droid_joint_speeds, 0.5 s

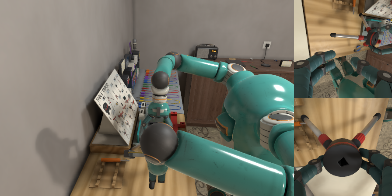R joints 119 36 -75 94 -79 77 85, 454 87 217, 1 24 -97, -100 1 -1, 56, tips 0 -39 145, 12 35 146, -12 34 146. L joints 104 103 -71 97 -41 84 -71, 447 327 305, -1 -57 -82, -1 -82 57, 28, tips 0 23 145, 12 -22 147, -12 -22 147. Torso joints 416. Base. Camera 453 751 747, 6 -88 -47, -100 -8 1

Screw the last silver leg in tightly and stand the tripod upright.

[0.13, -0.30, -0.19, -0.31, 0.05, 0.19, 0.78, 0.67, 0.000, 0.000, 0.000, 0.000, 0.000, 0.000, 0.000, 0.000, 0.000, 0.00, 0.00, 0.00, 0.00, 0.00, 0.00, 0.00, 0.78, 0.000, 0.000, 0.000, 0.000, 0.000, 0.000, 0.000, 0.000, 0.000, 0.000, 0.000, 0.000, 0.000]
